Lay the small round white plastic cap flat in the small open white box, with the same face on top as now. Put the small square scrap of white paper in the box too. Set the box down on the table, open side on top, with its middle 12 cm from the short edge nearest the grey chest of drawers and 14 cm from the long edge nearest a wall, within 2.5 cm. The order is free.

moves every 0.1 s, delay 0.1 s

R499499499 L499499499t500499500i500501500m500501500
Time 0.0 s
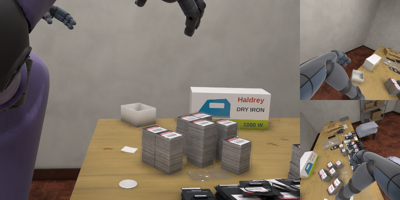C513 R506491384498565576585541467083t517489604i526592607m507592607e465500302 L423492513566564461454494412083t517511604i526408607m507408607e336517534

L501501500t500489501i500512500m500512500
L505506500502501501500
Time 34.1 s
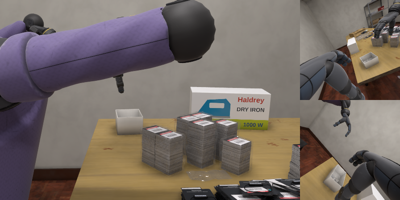C513 R477533471507594532482469593083t517489604i526592606m507592606e511498368 L425528527521594474403516479083t517511604i526408607m507408607e326523533

hold
hold
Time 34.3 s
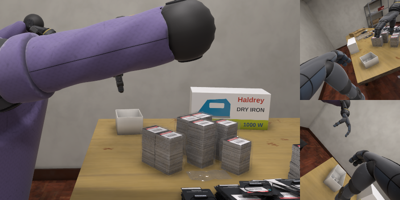C513 R477533471506594532482469593083t517489604i526592606m507592606e511498367 L425529527521594474403516479083t517511604i526408607m507408607e326523533

hold
hold
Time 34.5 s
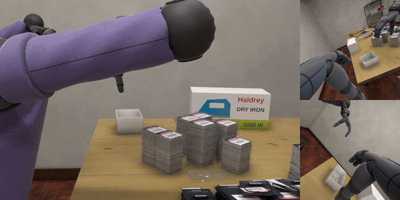C513 R477533471506594532482469593083t517489604i526592606m507592606e511498367 L425528527521594474403516479083t517511604i526408607m507408607e326523533

hold
hold
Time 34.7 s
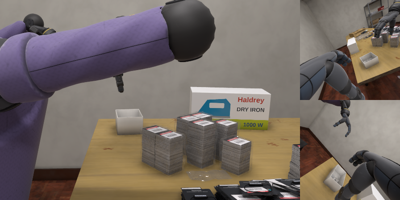C513 R477533471506594532482470593083t517489604i526592606m507592606e511498367 L425528527521594474403516479083t517511604i526408607m507408607e326523533

hold
hold
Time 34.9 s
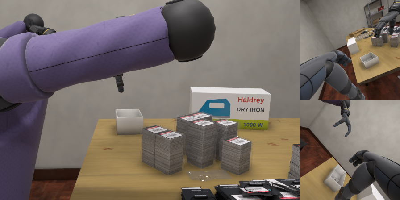C513 R477533471506594532482470593083t517489604i526592606m507592606e511498367 L425528527521594474403516479083t517511604i526408607m507408607e326523533

done
